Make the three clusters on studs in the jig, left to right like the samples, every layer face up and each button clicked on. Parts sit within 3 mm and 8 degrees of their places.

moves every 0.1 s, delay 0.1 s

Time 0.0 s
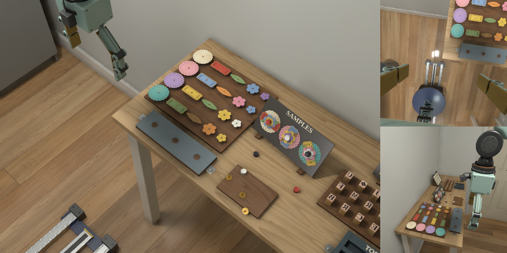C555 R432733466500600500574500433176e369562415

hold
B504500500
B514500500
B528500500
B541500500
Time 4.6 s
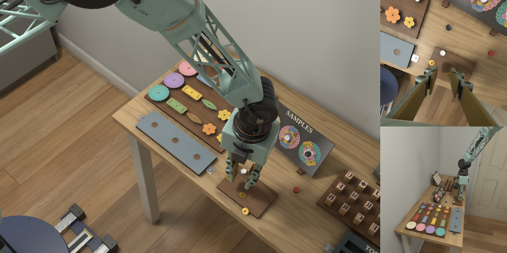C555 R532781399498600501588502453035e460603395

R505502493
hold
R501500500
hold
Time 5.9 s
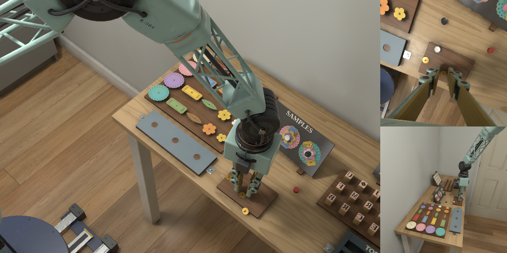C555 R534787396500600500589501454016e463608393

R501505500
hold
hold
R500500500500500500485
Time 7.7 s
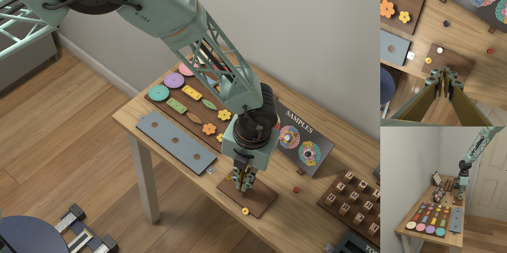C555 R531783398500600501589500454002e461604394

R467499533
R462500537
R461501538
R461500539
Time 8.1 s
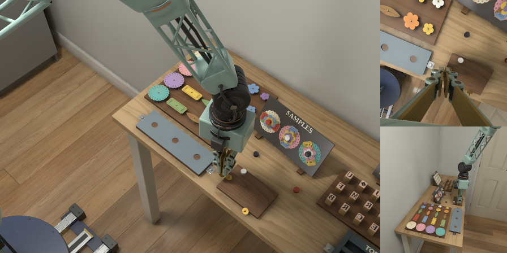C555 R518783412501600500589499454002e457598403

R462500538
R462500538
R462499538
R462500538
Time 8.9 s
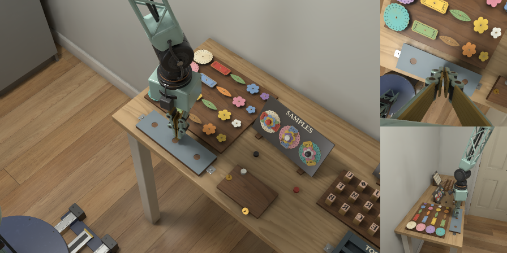C555 R485783444501600499589499454002e444589428

R465504535
R471505528
R479505521
R488503513501500501500
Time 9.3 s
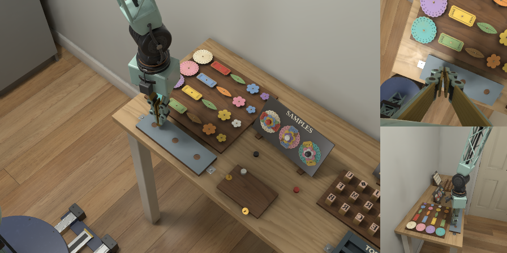C555 R472784457501600499589499454002e438588441

R494502506
R498501502
hold
hold
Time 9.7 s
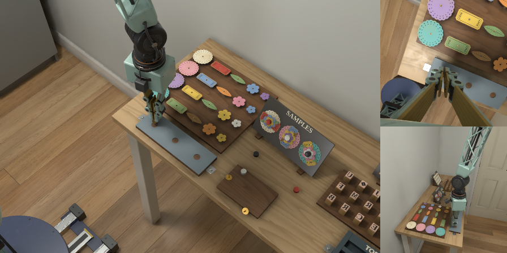C555 R469785460500600500589500454002e437588444

hold
hold
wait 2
R499502499
R499505498
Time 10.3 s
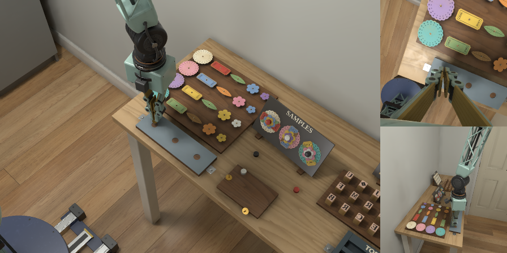C555 R469785460500600500589500454002e437588444

R499508497
R499509497
R499507498
R499504499
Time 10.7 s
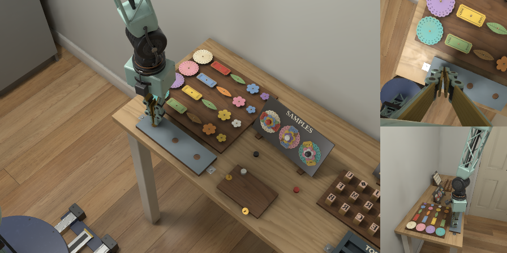C555 R469788459500600500589500454002e439590444

hold
hold
hold
R500500501500500500517
hold
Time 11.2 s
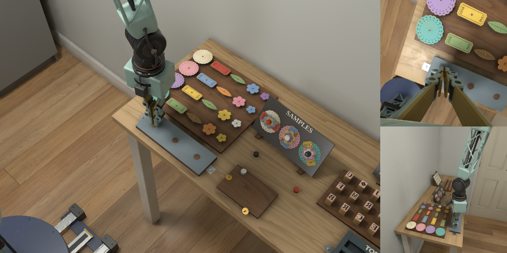C555 R469789459500600500589500454002e439591444

R500500500
hold
hold
hold
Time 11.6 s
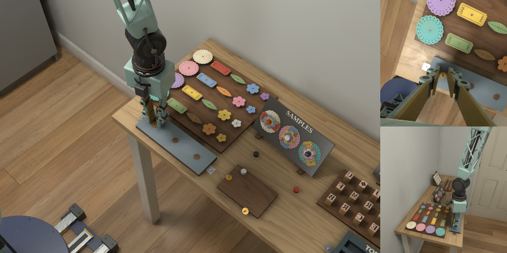C555 R469789459500600500589500454023e439591444

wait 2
R500496500
R500491500
R500486501
R502484503500499500540
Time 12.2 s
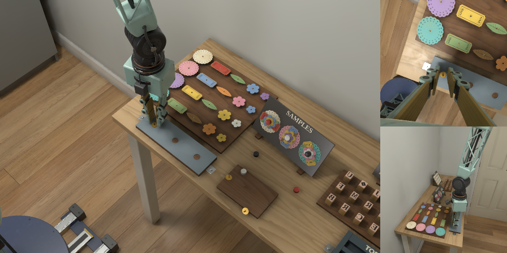C555 R469786459500600500589500454023e438590444

R506488511500498500540
R511494520500496501540
R518500532499493501540
R523501541499491500538
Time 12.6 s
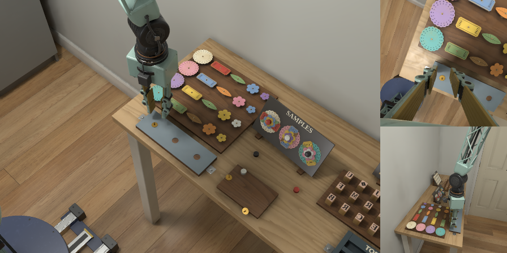C555 R472782465500600500591500458044e435587445

R525500547500490500500
R526500548501490499500
R527500548501490499500
R526500548501490499500
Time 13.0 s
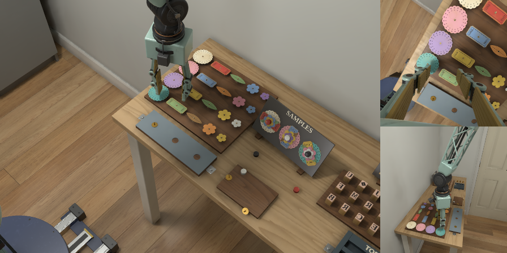C555 R483782484499600499596500471075e435593455

R527501548502490499500
R527501548502490499500
R527501549502489499500
R526501548502489498500
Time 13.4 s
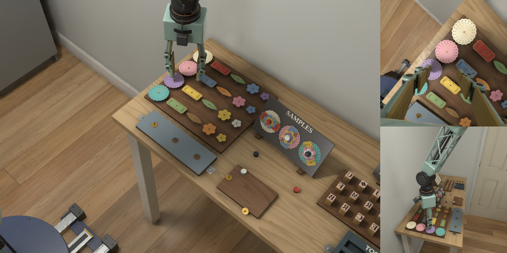C555 R494782504498600498599501486075e436602464

R526500546502490498500
R524500543502491498500
R520501536502493499500
R514501527502495499500
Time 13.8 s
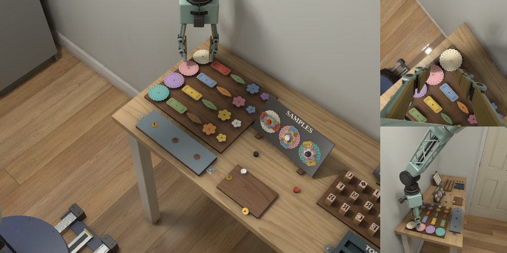C555 R504782523499600498600501500075e438613473

R509501517502497498500
R505500508502498498500
R502500502
hold
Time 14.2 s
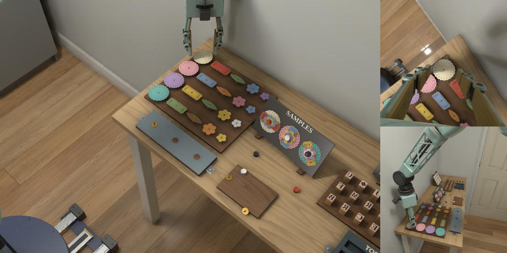C555 R507782529499600499600501505075e439618477

hold
hold
R500502500
R500504500
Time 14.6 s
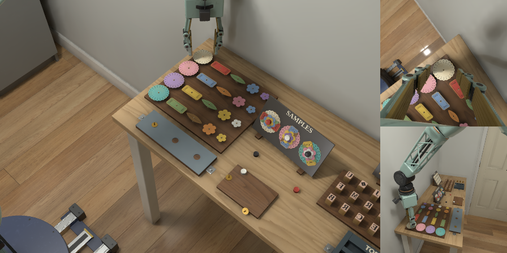C555 R507782529500600500600500504075e439617476

R500508500
R500511499
R500512499
R500510500
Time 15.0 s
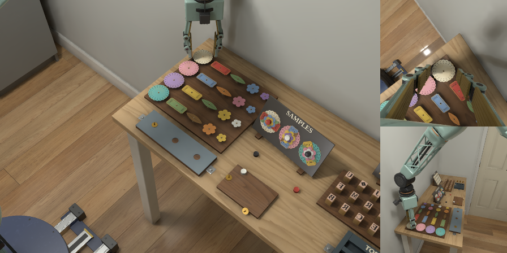C555 R507786529500600500600500504075e439619477

R500507501
R500504500
R501502500
hold
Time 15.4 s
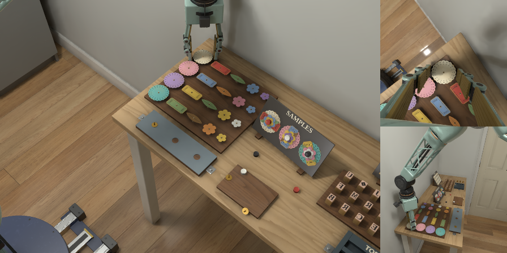C555 R507789529500600500600500504075e440621478

R500500500500500500491
hold
hold
R500500500500500500496
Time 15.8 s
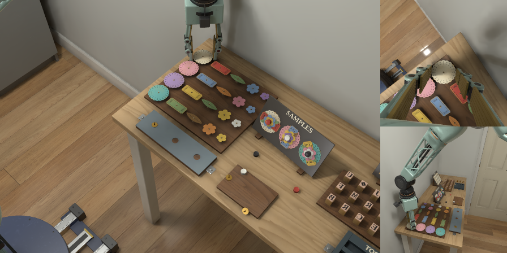C555 R507789529500600500600500504068e440622478

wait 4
R500496500
R500491500
R500486500
R499485497
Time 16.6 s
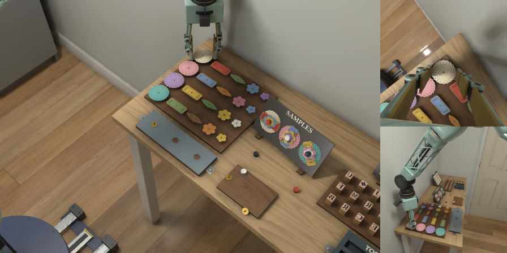C555 R507787529500600500600500504068e440620477

R494489489499499501500
R488494479500497501500
R482498467500496500500
R476499457500495500500
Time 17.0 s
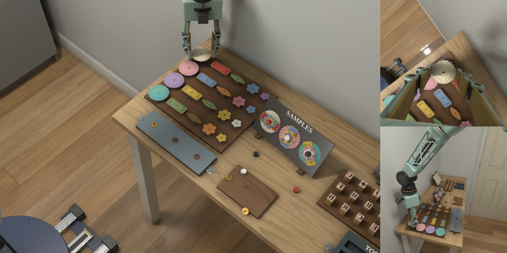C555 R505782525500600500600500506068e438614474

R473499452499494501500
R473500450499494501500
R473500450498494502500
R472500451498494502500
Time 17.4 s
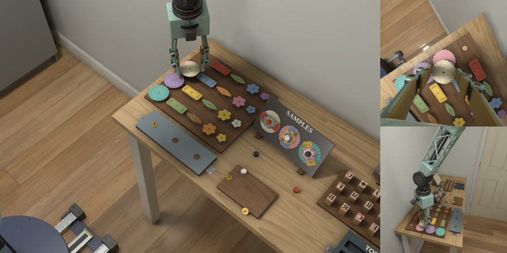C555 R495782505502600502599498514068e436602465

R472500451498494502500
R473500451498494502500
R473500450498494502500
R473501450498494502500
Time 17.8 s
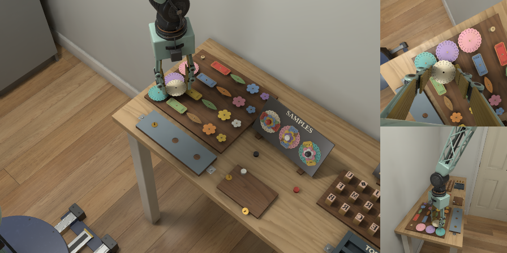C555 R483782485501600501597498523068e435593455

R474504452498494501500
R475506455498494501500
R479508463498495502500
R485507472499497502500
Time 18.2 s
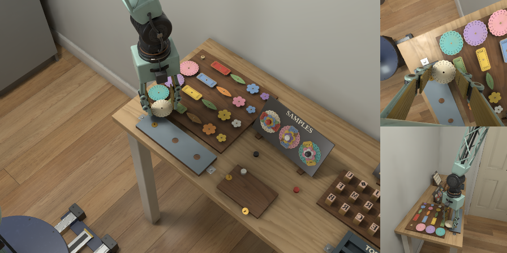C555 R472784465501600501595498532068e436588446

R491505484499498501500
R496503492
hold
hold
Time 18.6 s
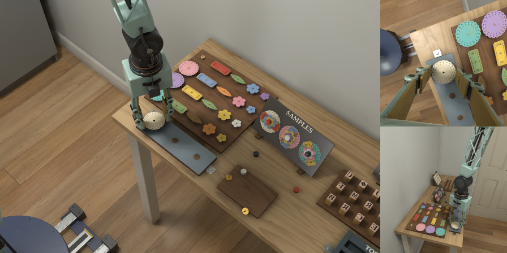C555 R467786457501600501594499535068e438588442

hold
hold
R500502500
R500503500
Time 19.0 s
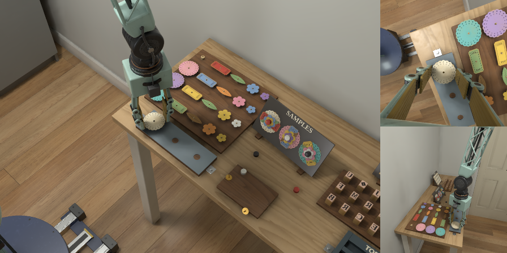C555 R467786456500600500594500535068e438588442

R500506500
R500507500
R500507500
R500505500
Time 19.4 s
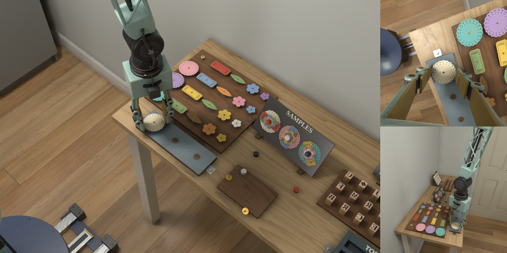C555 R467788456500600500594500535068e439590443

hold
hold
hold
R500500500500500500510
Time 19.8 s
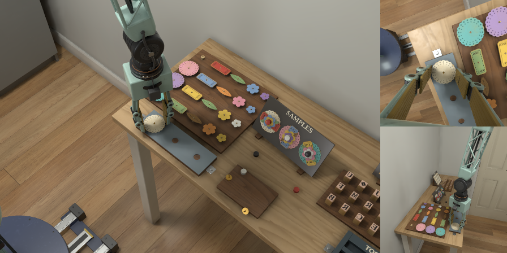C555 R467789456500600500594500535068e440591443

R500500500500500500505
hold
hold
hold
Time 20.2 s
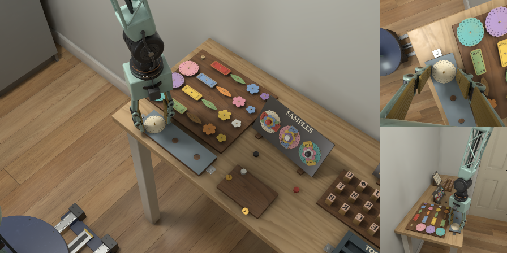C555 R467789456500600500594500535073e440591443

hold
R500496500
R500491500
R500486501
R502484502499499500465
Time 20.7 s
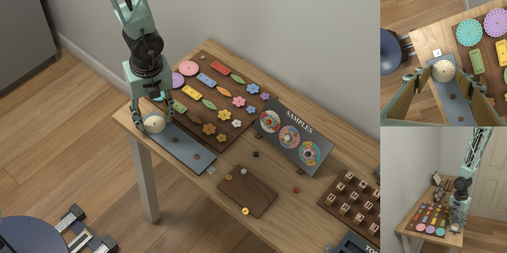C555 R467787456500600500594499535073e438589443

R508488509499498501500
R516494517500496501500
R526499527500494500500
R532500534500492500500
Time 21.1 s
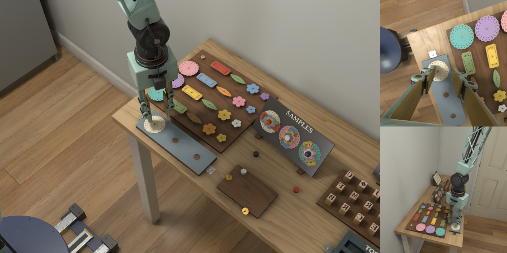C555 R472783461500600500592500539040e436586443

R536500539500491500500
R538501540501491499500
R538500541501491499500
R537500540501491499500
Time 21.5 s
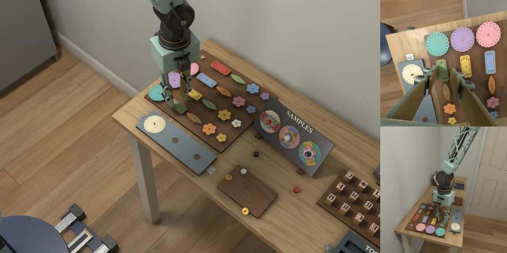C555 R487782477499600499586502550038e438593450

R538501540501491498500
R538501540502491498500
R538500541502491498500
R538501540502491498500
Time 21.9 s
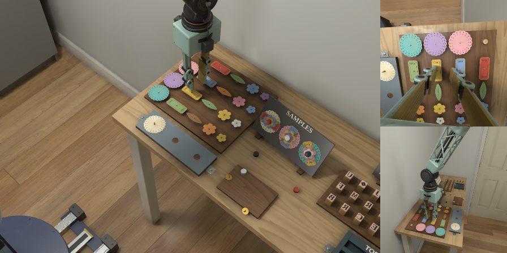C555 R503782494498600498579502561038e442603458

R536501539502491498500
R534501536502491498500
R529501530502493498500
R522501523502495498500
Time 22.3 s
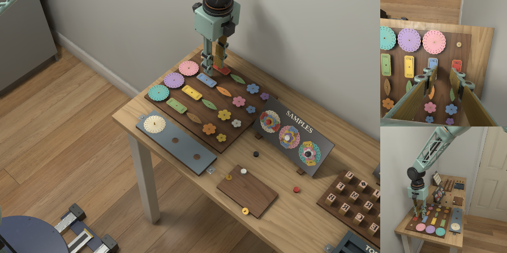C555 R517782510498600499570502571038e446615464

R513500514502497498500
R506501507
R502500502
R501500500
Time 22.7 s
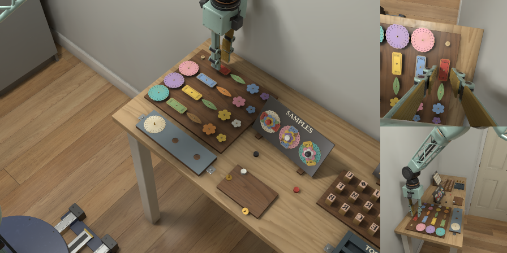C555 R522782515499600499568501574038e447621467

hold
hold
hold
R500502500
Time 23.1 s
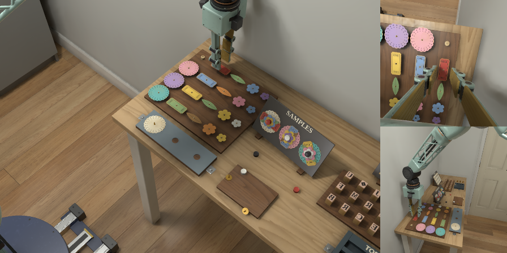C555 R522782515500600500568500573038e447621467

R500504500
R500508500
R500511500
R500512500
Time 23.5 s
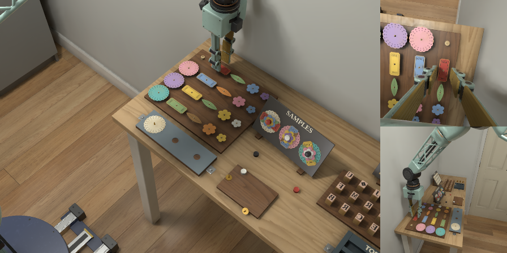C555 R522785515500600500568500573038e448622467

R500510500
R500506499
R500504499
R500502500
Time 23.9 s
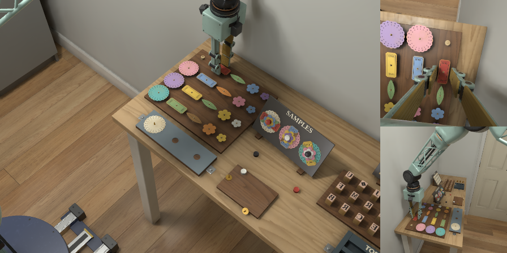C555 R522788515500600500568500573038e449624468

hold
R500500500500500500488
R500500500
hold
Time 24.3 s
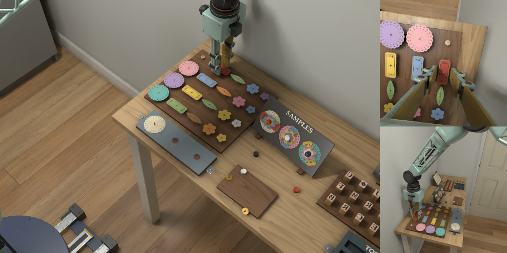C555 R522789515500600500568500573038e449625468

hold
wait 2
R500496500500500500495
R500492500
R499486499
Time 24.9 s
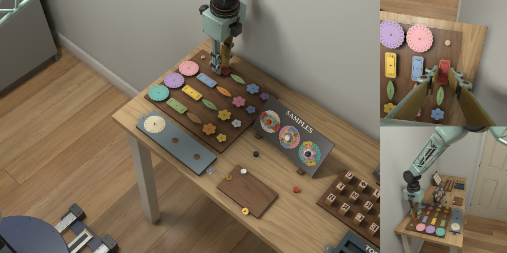C555 R522788515500600500568500573029e449624468

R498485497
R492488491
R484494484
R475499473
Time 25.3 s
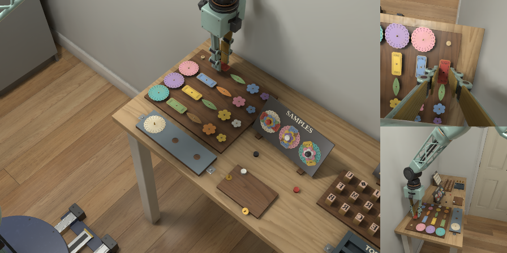C555 R521783513500600500568500573029e447619466

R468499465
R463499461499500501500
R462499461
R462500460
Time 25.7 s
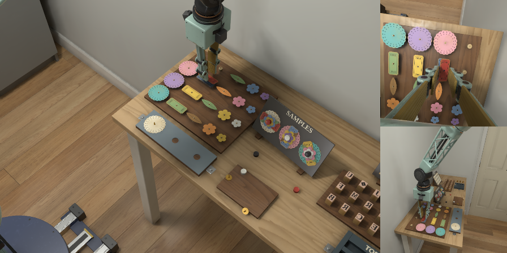C555 R509782500502600502568498573025e443607460

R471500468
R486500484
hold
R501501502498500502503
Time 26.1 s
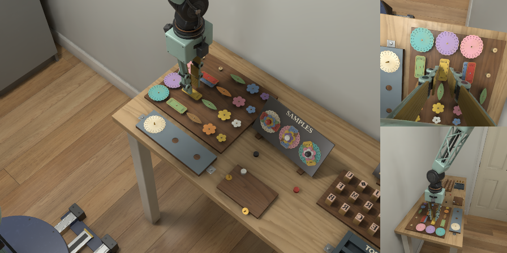C555 R497782488502600501568498573025e440599455

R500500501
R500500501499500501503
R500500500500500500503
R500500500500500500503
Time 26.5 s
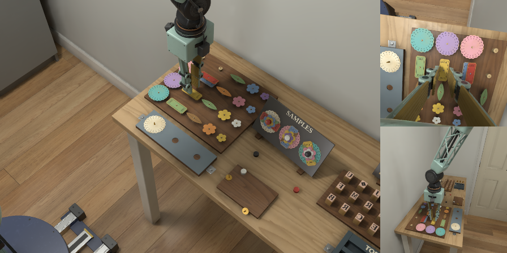C555 R497782488500600500568500573025e440600455

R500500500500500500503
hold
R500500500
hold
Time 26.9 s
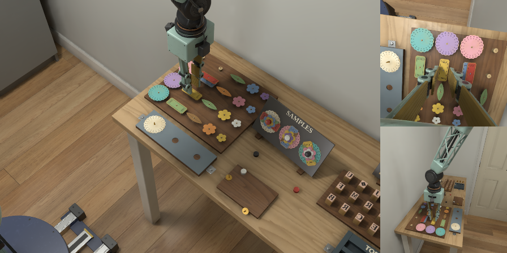C555 R497783488500600500568500573028e440600455

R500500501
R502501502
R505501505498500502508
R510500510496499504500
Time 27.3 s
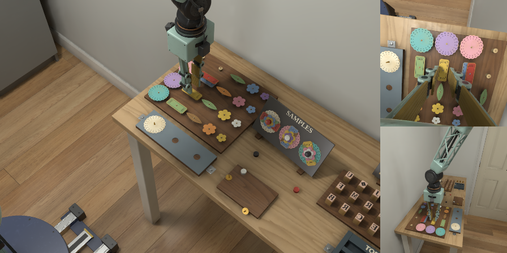C555 R497782488500600500568500573028e440600456

R515501516495499505500
R519501520494498506500
R521501522494498506500
R521503523494498506500
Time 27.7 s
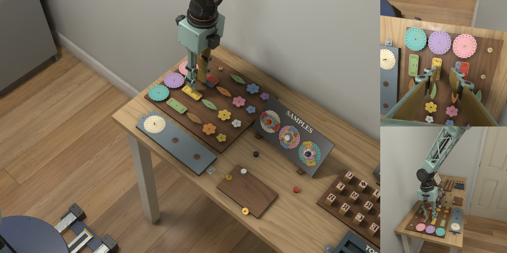C555 R503782494493599493566510574036e444608461

R519504520494499505500
R515505516495499504500
R510505511497499503500
R506504507
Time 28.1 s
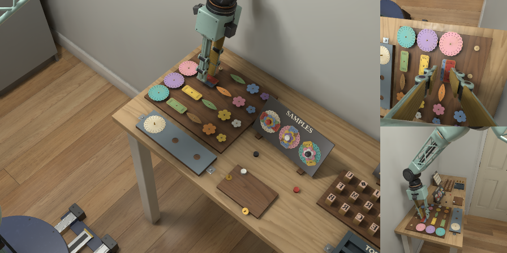C555 R511783503484597484563523574036e449624468

R503502504
R501500501500500499500
hold
R500501500
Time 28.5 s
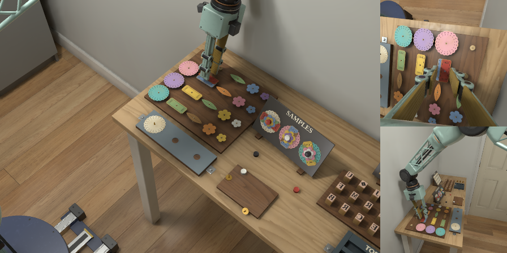C555 R512784504483597482563524574036e450628469

hold
hold
R500501500
R500503500
R500506500
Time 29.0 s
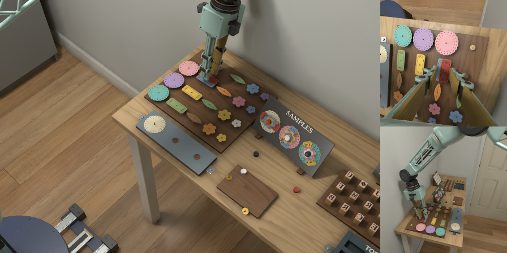C555 R513785504483597482563524574036e450628469

R500507500500501500500
R500507500
R500506500
R499504500
